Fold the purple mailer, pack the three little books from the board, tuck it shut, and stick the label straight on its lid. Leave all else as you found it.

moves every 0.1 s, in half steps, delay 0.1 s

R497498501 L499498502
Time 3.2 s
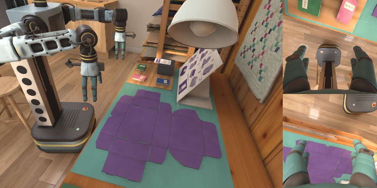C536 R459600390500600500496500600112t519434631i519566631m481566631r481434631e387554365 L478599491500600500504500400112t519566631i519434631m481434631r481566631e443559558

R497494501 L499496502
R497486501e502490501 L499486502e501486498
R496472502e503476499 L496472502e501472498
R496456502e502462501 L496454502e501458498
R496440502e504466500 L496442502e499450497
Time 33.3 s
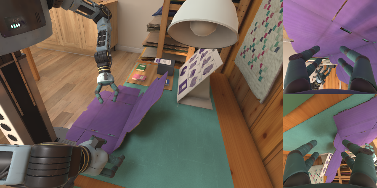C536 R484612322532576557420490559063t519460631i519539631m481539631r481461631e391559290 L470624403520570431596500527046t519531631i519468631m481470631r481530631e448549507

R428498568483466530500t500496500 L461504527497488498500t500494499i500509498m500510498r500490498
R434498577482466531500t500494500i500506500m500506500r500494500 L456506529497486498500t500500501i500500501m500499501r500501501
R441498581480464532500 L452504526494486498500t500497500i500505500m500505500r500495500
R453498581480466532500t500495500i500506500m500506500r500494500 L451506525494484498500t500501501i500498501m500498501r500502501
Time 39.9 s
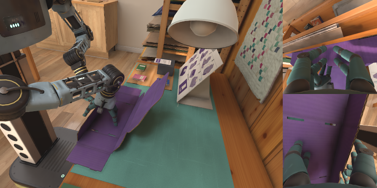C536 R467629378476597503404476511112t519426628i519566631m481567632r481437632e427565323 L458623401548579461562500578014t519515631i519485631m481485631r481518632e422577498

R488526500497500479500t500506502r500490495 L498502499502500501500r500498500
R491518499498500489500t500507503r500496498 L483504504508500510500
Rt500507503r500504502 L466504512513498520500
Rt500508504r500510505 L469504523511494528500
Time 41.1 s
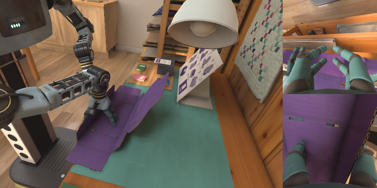C536 R466633378496600500401496511112t518431630i519566631m481567632r481430629e423566318 L454625415527589463539525589014t519515631i519485631m481485631r481516631e421568509

Rt501512504r500512504 L508506555477486528500
Rt501512504i500499500r500512504 L510506554478496531500
Rr500512504 L514508552480504532500
Rt500512504r500512504 L516508549480510532500
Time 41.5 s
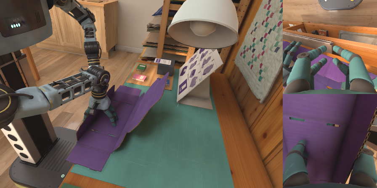C536 R466633378496600500401496511112t519433631i519566631m481567632r481432630e423566318 L455626425516587454524542587014t519515631i519485631m481485631r481516631e422555519

L520512546478514534500
Rr500512504 L521512545478516534500
L523510538478518531500
Rr500512504 L514504523482514521500
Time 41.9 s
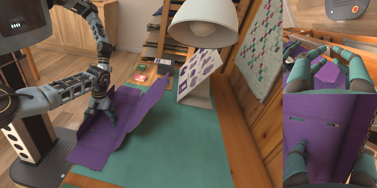C536 R467633378496600500401496511112t519433631i519566631m481567632r481433630e423566318 L459628433495582443520556580014t519515631i519485631m481485631r481516631e426546522

R489510498t500512504r500512505
hold
Rr500512505
R489510498502500508500r500513504
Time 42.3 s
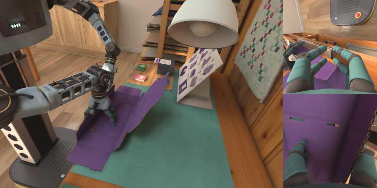C536 R467633378496600500401496511112t519434631i519566631m481567631r481433631e422566318 L460628436484576437519565574014t519515631i519485631m481485631r481516631e427547521

Rt500511503
hold
Ri500500501 L518500495
L553502491
Rt500509503 L581502478
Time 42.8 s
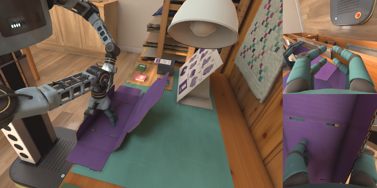C536 R466632378497600501401497511112t519435631i519566631m481567632r481434631e422566318 L461629436484576437519565574014t519515631i519485631m481485631r481516631e427548521

L590500463
Ri500499500 L578496445
Rr500512503 L561494434
Rt499508503 L542496420501500498500m500497501
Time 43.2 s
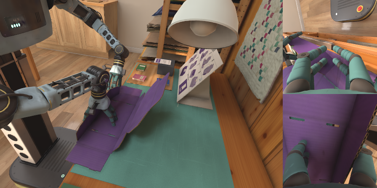C536 R466632378497600501401497512112t519435631i519566632m481567632r481434631e422566318 L474629431483576437519565574014t519515631i519485631m481487630r481516631e432557513

L523498412501504498500m500495502
L502498411501510498500m500492503
Rr500511503 L486500418501518498500m500491503
Rt499507502r500510503 L474502426503518499500i500490503
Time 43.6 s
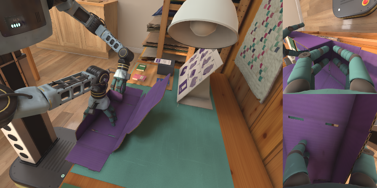C536 R466632378497600500401497512112t519436632i519567631m481567631r481436631e422566318 L480628419482576438521564573006t519515631i519493628m481489630r481516631e438564504

Ri500498501r500508503 L467502448503514499500i500490503m500499500
Rt499506502 L469500471503508499500i500492502
Rt499505502i500497501r500507503 L478500486i500494502
L487500491500502500500i500493502
